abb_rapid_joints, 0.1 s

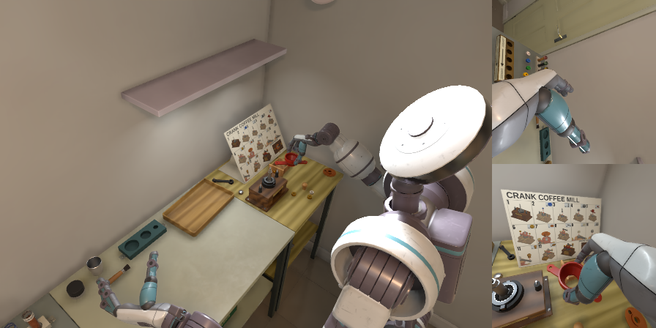R joints 19 38 13 113 33 -79 45, 642 -482 969, 20 30 -93, 83 -56 0, 45, tips 21 13 153, 21 101 155, 9 55 79. L joints 15 20 48 134 49 -66 97, 541 542 1251, 88 -47 11, -47 -80 36, 119, tips 21 14 152, 30 -130 154, 6 -130 154. Torso joints 529. Base. Camera 38 754 2001, 46 -63 -63, -79 -62 4
T_ROB_R: MoveAbsJ [18.9,38.0,13.3,113.4,33.3,-78.9,44.9], vmax, fine, tool0;
T_ROB_R: g_MoveTo 44.6;
T_ROB_R: Set_thumb [20.7,12.9,153.1];
T_ROB_R: Set_index [21.3,100.7,154.6];
T_ROB_R: Set_middle [8.6,55.1,79.1];
T_ROB_L: MoveAbsJ [15.3,19.9,48.0,133.7,49.1,-66.3,97.2], vmax, fine, tool0;
T_ROB_L: g_MoveTo 119.0;
T_ROB_L: Set_thumb [21.4,13.5,151.9];
T_ROB_L: Set_index [29.9,-129.6,153.6];
T_ROB_L: Set_middle [5.8,-130.1,154.5];
Set_torso [529.3];
Set_base [0.0,0.0,0.0];

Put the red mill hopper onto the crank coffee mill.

T_ROB_R: MoveAbsJ [23.4,40.2,10.4,112.4,41.2,-79.4,38.5], vmax, fine, tool0;
T_ROB_R: g_MoveTo 29.3;
T_ROB_R: Set_thumb [22.2,25.1,152.7];
T_ROB_R: Set_index [22.9,87.8,153.6];
T_ROB_R: Set_middle [8.6,55.1,79.0];
T_ROB_L: MoveAbsJ [15.3,19.9,48.1,133.6,49.2,-66.3,97.1], vmax, fine, tool0;
Set_base [0.0,-0.1,0.0];
